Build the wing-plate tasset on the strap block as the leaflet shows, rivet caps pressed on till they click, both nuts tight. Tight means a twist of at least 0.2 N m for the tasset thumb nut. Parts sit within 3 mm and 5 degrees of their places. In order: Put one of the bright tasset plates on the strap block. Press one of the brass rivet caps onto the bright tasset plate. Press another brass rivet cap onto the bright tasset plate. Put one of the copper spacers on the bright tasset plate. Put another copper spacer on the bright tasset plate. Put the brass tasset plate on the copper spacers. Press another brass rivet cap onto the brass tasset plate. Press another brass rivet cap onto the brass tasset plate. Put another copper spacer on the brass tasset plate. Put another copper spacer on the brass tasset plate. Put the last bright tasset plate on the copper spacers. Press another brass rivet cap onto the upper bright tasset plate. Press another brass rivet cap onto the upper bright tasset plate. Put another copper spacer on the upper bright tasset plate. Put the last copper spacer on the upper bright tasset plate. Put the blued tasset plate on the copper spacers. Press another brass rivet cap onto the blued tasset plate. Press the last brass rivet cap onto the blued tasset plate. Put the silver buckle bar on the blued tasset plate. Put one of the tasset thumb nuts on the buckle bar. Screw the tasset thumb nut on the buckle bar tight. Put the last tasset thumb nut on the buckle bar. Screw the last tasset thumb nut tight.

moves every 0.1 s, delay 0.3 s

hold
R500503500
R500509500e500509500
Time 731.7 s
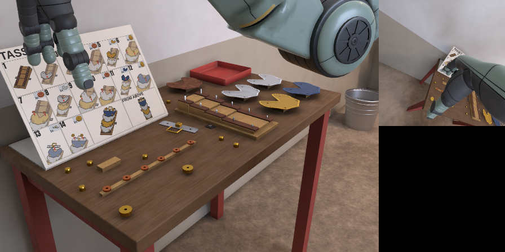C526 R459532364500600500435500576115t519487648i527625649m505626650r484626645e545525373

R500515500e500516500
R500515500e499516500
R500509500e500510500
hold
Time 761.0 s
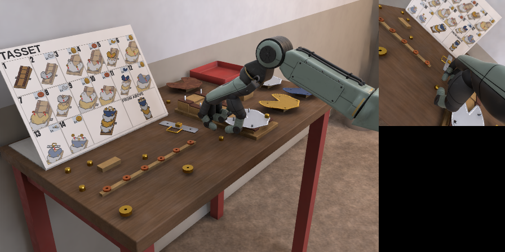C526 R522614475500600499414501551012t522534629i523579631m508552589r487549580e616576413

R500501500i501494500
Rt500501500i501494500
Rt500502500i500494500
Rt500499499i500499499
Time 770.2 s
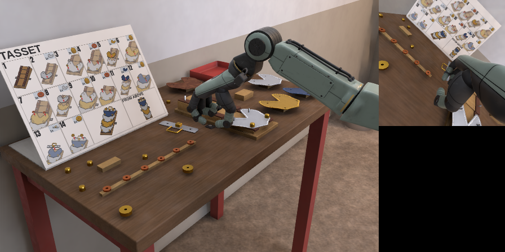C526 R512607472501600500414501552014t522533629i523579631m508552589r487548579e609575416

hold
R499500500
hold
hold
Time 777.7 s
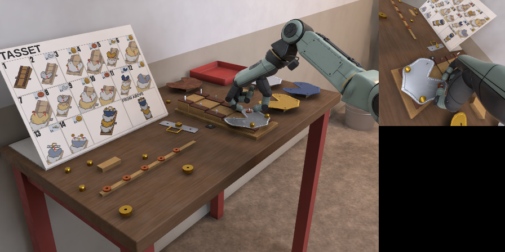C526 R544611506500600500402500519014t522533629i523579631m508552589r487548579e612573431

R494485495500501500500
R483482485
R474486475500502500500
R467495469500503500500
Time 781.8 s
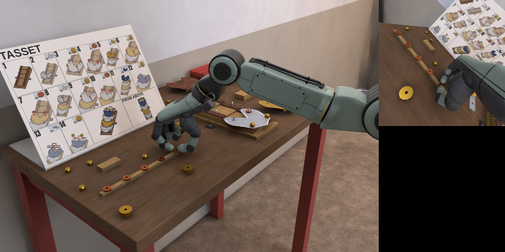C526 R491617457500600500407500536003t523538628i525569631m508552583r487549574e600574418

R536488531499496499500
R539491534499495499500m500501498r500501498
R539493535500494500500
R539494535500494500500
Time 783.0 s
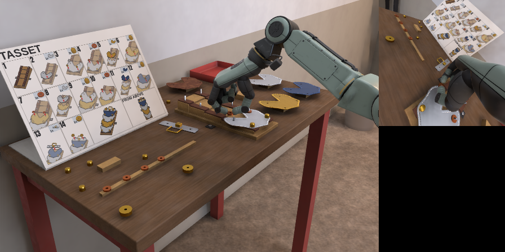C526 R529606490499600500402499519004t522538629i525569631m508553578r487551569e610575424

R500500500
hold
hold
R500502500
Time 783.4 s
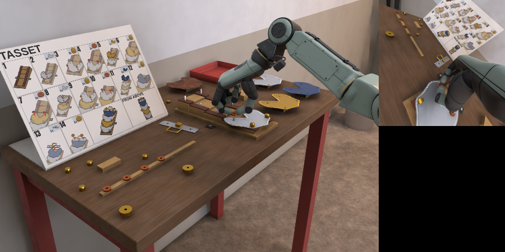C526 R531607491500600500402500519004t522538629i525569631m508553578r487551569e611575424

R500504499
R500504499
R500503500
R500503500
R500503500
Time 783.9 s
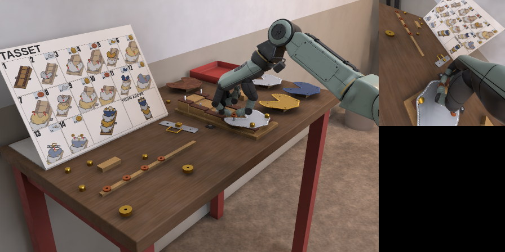C526 R531608491500600500402500519004t522538629i525569631m508553578r487551569e611575424

hold
hold
hold
R500502500
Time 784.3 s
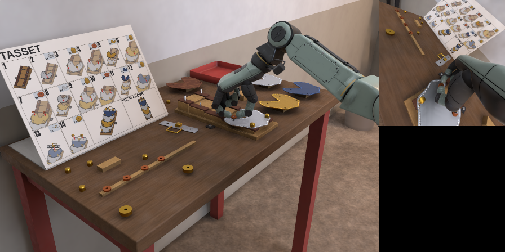C526 R531610491500600500402500519004t522538629i525569631m508553578r487551569e611575424

R500504500
R500505500
R500504500
hold
R500501500
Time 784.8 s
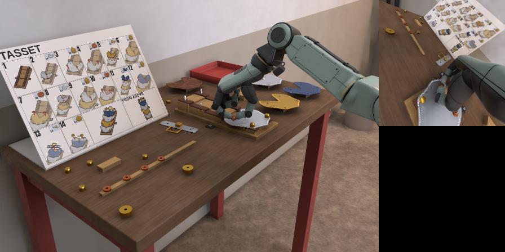C526 R531610491500600500402500519004t522538629i525569631m508553578r487551569e611575424

hold
hold
Ri500497499
Rt500501500i500499500
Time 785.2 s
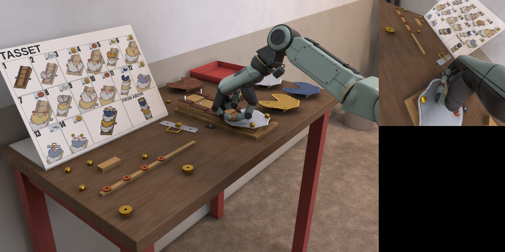C526 R531612491500600500402500519004t522538629i525569631m508553578r487551569e611575423

Rt500499500i500501500
hold
Rt500498500i500502500
Rt500497500i499506500m500499505r500499504
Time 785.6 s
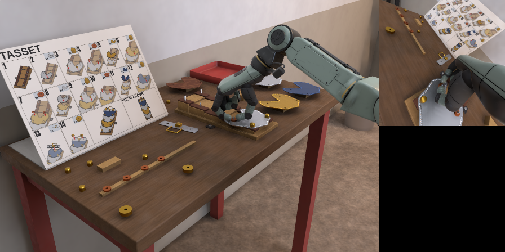C526 R531612491500600500402500519004t522538629i525569631m508553578r487551569e611575423

Rt500494500i499509500m500500507r500499506
Ri499508500m500499508r500498508
Rt500497500m500500506r500499506
Rt500500499m499500504r500499504
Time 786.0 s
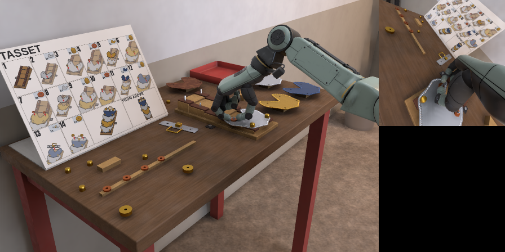C526 R531612491500600500402500519008t522536629i524573631m508552581r487550571e611575423

R500499500t500501500m499500503r500500502
R500495500
R500489500m500500501
R500482500
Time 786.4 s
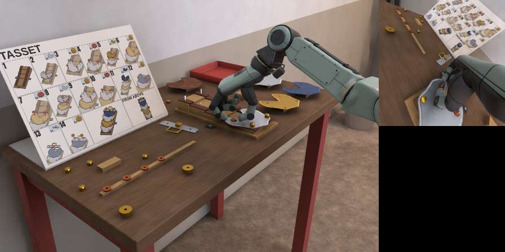C526 R531612491500600500402500519015t522532629i524579631m508552588r487548578e611575423

R500476500
R500479500
R500486500
R500494500500500499500
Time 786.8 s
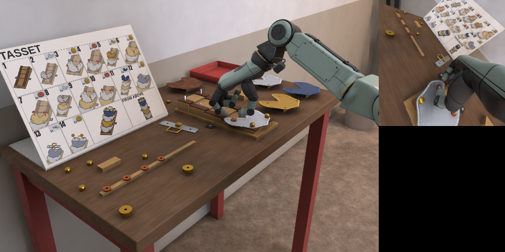C526 R531607491499600500402499519014t522533629i524579631m508552590r487548579e611575424

hold
R500500500
hold
Ri499501500
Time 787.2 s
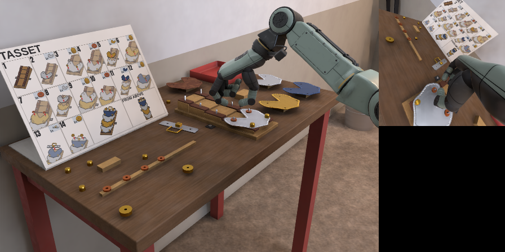C526 R531600491500600500402500519014t522533629i524579631m508552590r487548579e610574426

Rt501497505i499505507m500500505
Rt500485515i498519516m499505524
Rt501469519i504534518m498530549
Rt498463513i505533510m500556550
Rt498471503i506520502m501565531
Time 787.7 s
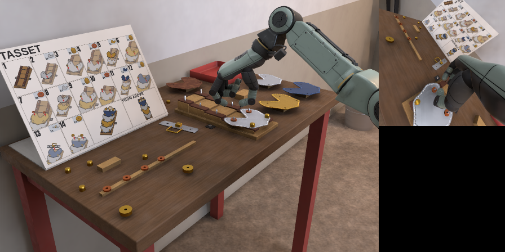C526 R531600491500600500402500519023t523528636i522588640m507552599r487548579e609574426

Rt497485498i505507499m502539509
Ri504505499m501521501
hold
Rt500499500
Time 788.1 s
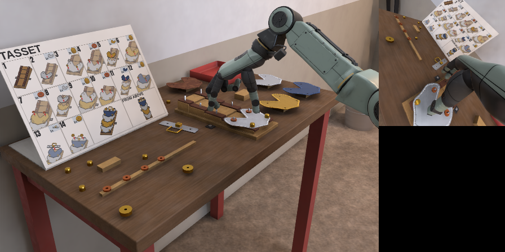C526 R531600491500600500402500519111t521489648i528621650m507618650r487548579e609574426

hold
Rt500502501m500499500
R502497502500501500500t500509501i500496501m500496500
R505492504500502500500t500512501i500493501m500493500
R516491512500505500500t500513500i500491500m500490500
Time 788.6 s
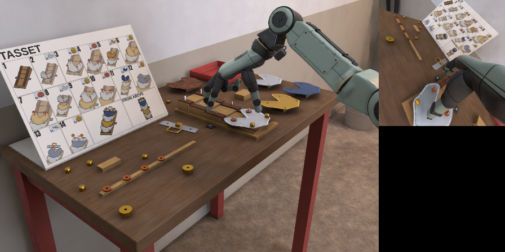C526 R531600491500600500402500519115t519487648i531625649m508626650r487548579e609574426

R529495522500509500500t500511500i500491500m500489500
R538499529500512500500t500505500i500490500m500489500
R542502532500514500500t500505500i500490500m500490500
R543503533500515500500i500496500m500495500
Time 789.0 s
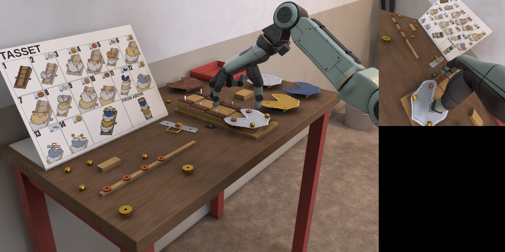C526 R538598497500600500404500527092t520503649i531614650m508614650r487548579e611574427

R543503533500515499500i500497500m500496500
R543503533501515499500t500504500i500499500m500499500
R542503533501514499500t500507500i500498500m500498500r500500497
R538503529500512499500t500499500m501500500r500500501
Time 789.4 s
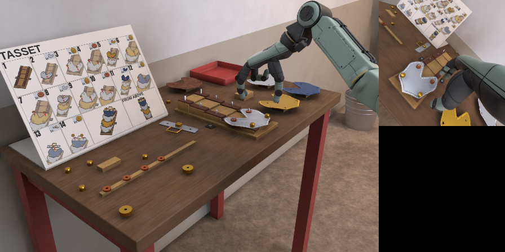C526 R555598509499600499411500545080t520507649i531606650m508606650r487548579e614575427

R531502525500510499500t500497500r500500501
R522502518501507499500
R514501511501504499500t500499500
R507500505
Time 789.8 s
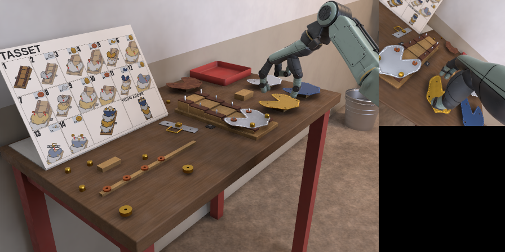C526 R574600523499600499422500563076t519509649i531604650m508604650r487548579e618574431

R503500502
hold
hold
R500501500t500499500
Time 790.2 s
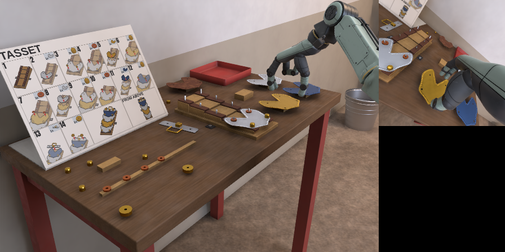C526 R578600526500600500424500566077t519508649i531604650m509604650r487548579e618574432

R500506500t500496500i500503500m500503500
R499511500
R499516499
R500518499
R500515500
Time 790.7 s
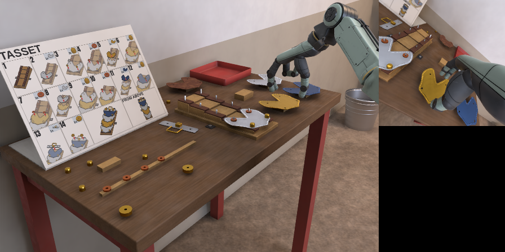C526 R578602527500600500424500566081t519506649i531606650m509606650r487548579e618574431

R500509500
R500504500
hold
hold
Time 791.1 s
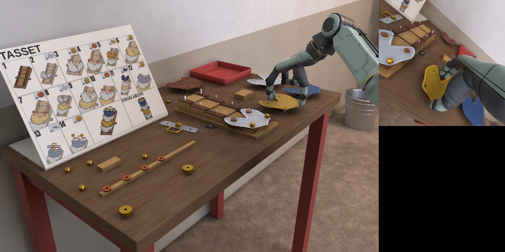C526 R578609527500600500424500566084t519505649i531607650m509607650r487548580e619574429

Ri500498500m500496500
Ri500496500m500495500
hold
Ri500496500m499495500
Ri500496500m499495500
Ri500496500m500495500
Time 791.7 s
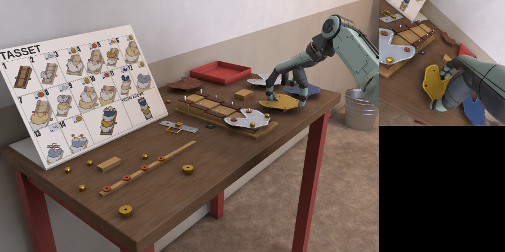C526 R578609527500600500424500566082t519504649i530606650m509605650r487548580e619574429

Ri500496500m500495500
Ri500496500m500495500
Ri500496500m500495500
Ri501495500m500495500
Rm500495500
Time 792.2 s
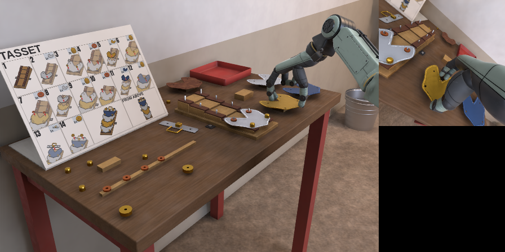C526 R578609527500600500424500566078t519504649i530601650m509600650r487548580e619574429

Ri501500500m499495500
Ri500501500m499495500
Rm499495500
Rm500494500
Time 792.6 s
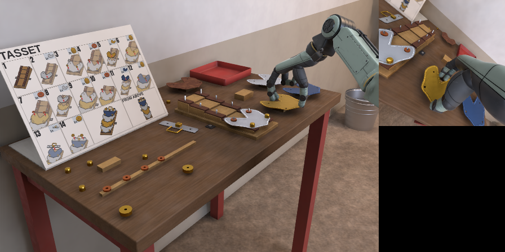C526 R578609527500600500424500566075t519503649i531597650m509596650r487548580e619574429

hold
Rm500494500
Rm500494500
Rm500494499
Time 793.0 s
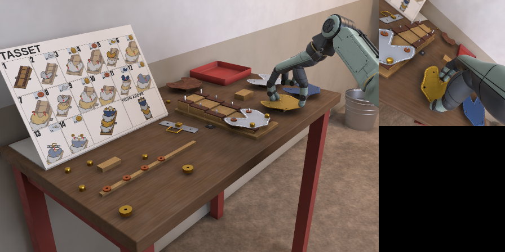C526 R578609527500600500424500565073t519503649i530598650m508592650r487548580e619574429

Rm500494499
Rm499494499
Rt500506500i500498500m499497499
Rt500511500i500496499m499495498r500500497
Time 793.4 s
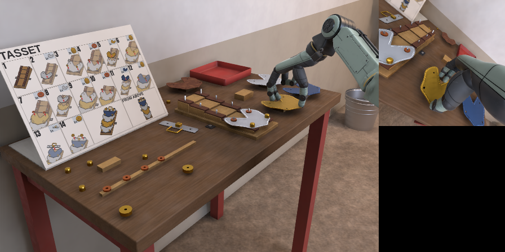C526 R578609527500600500424500565071t519504649i530598650m509588650r487548580e619574429

Rt501515500i500493499m500493498r500500496
hold
Ri500494500r500500497
Rr500500497
Rr500500497
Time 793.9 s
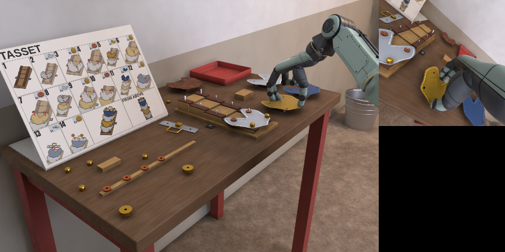C526 R578609527500600500424500566068t519506649i530597650m509588650r487548576e619574429

Rr500501497
R500498499r500501497
R500491499
R492482496r500501497
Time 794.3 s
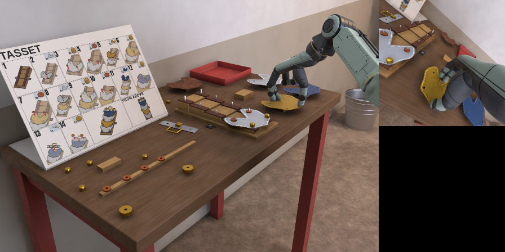C526 R578609527500600500425500566067t519506649i530596650m509589650r487549573e619574429

R479476489
R467479482
R458488477r500502499
R454495475
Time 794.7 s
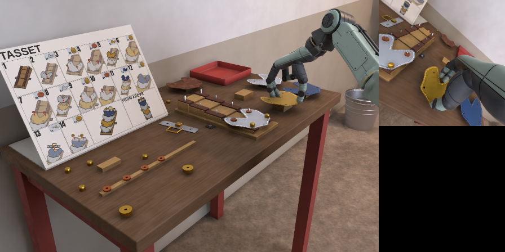C526 R574602524500600500425500566067t520507649i530596650m509589650r487550569e618574429

R453497475
R454497475
R455498475
R459499477
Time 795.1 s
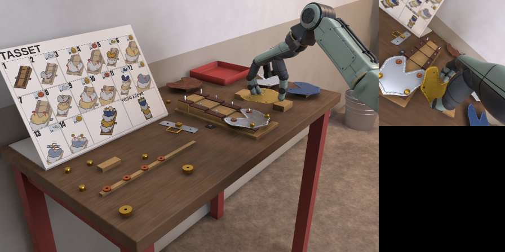C526 R554599514501600500425501566067t520507649i530596650m509589650r487552568e614575426

R466501481
R477503487
R488506493
R496506498
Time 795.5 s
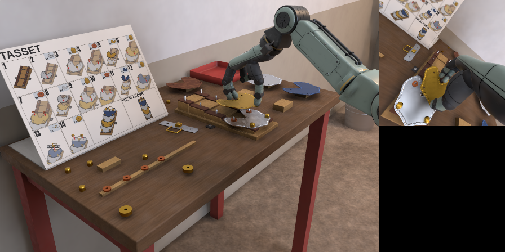C526 R538599505501600500425501566067t520507649i530596650m509589650r487552568e611575425

hold
R500499500500500501500
R500499500
hold
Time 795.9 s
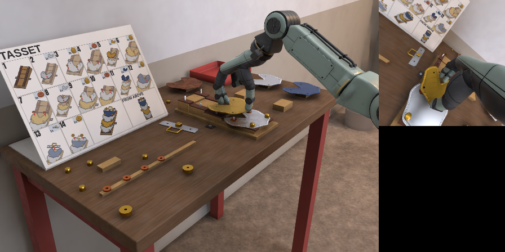C526 R533601502500600500425500566067t520507649i530596650m509589650r487552568e610575424

R501500500500498500500
R501500501500494500500
R500501501500494500500
R500502501
